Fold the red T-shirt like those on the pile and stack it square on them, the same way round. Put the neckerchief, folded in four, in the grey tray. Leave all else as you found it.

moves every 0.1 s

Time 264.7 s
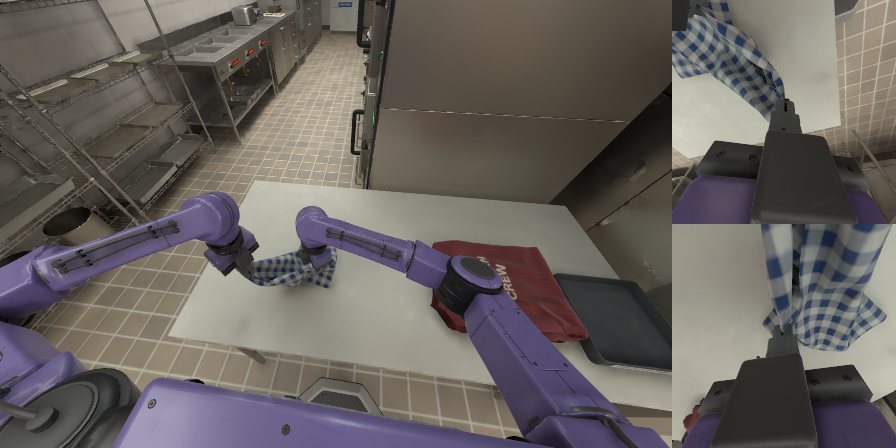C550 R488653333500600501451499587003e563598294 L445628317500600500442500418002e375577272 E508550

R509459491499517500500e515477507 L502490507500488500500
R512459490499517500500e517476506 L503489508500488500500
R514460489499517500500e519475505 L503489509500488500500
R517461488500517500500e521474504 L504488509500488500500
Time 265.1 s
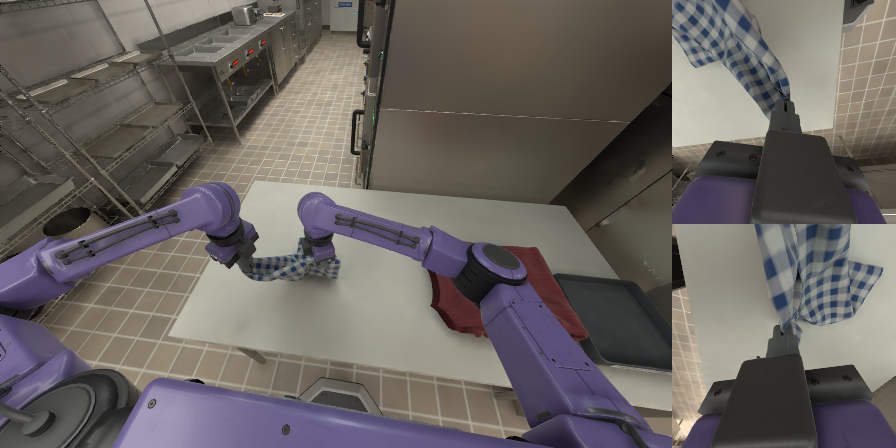C550 R492639329499600500470499595003e569590296 L446625320500600500455500411002e376577274 E508550

R519461487500517500500e523471503 L504488510500488500500
R521462486499517500500e525470501 L505487511500488500500
R523463485499517500500e526470499 L505487512500488500500
R523466485499516499500e525473497 L505487512500488500500
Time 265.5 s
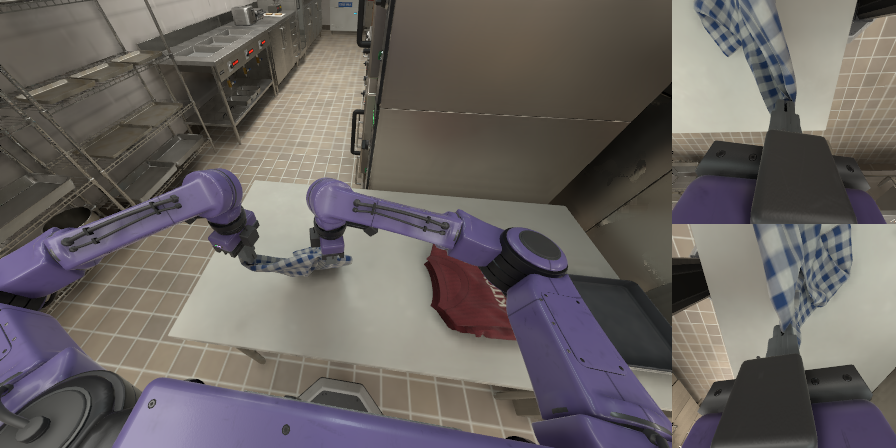C550 R500626325499600501490499599003e578580297 L448620324500600500468500405002e378577278 E508550

R522470486499514499500 L504488511500489501500
R519476488499511499500 L504490509500492500500
R515482490499509500500 L503492508500494500500
R509490494
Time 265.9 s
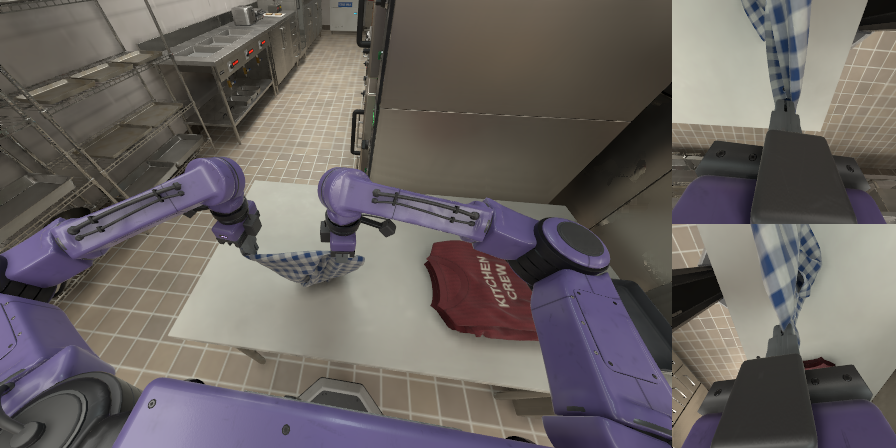C550 R506617321500600500503500600003e585572295 L449617327500600500477500403002e380576282 E508550

hold
hold
hold
hold
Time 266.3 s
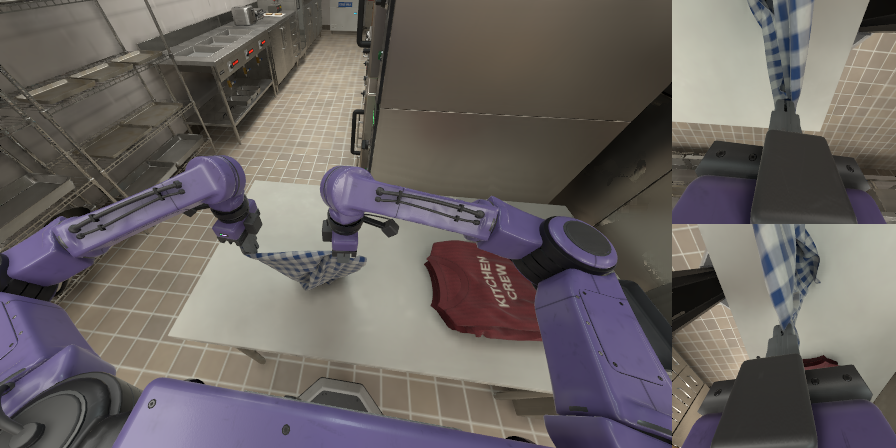C550 R506617320500600500504500600003e586571295 L449617327500600500478500402002e380576282 E508550

R500499500
hold
hold
hold
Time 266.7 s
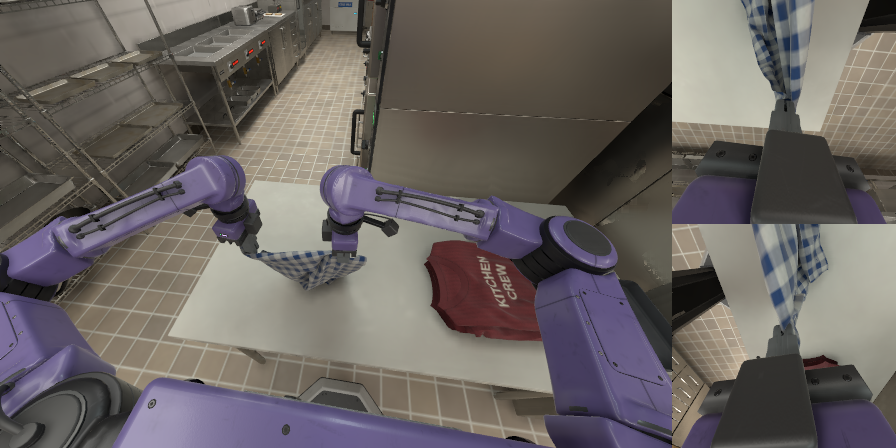C550 R506617320500600500504500600003e586571295 L449617327500600500478500402002e380576282 E508550

hold
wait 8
R501498501 L501498501500495500500
R502496502501501500500 L501496502501490500500
R503493503 L502493504501484500500
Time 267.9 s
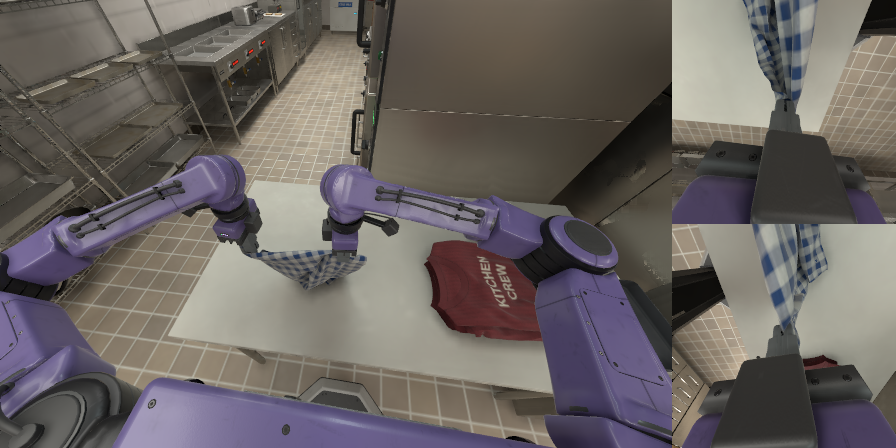C550 R506616321500600500504500600003e586571295 L449616328500600500483500402002e380575282 E508550

R504491504 L502492504501481499500
R504490505501501500500 L503490505501479499500
R504490506 L503490505501478499500
R504490506502501499500 L503489506501477499500
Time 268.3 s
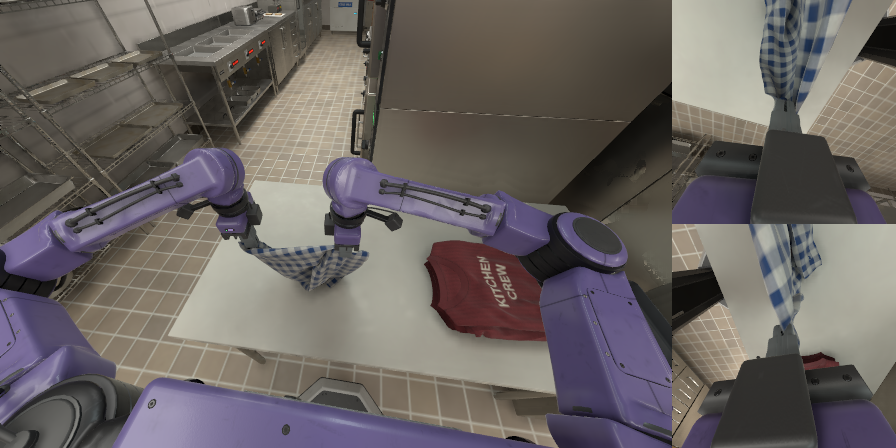C550 R508613322500600501505499600003e587568295 L450613329501600501506501400002e381573283 E508550

R504489506e502496499 L502490506501477499500e502498505
R504489506502501499500 L502489507501477499500
R504489506 L502490506501477499500
R504489506501501500500 L502489506501477498500
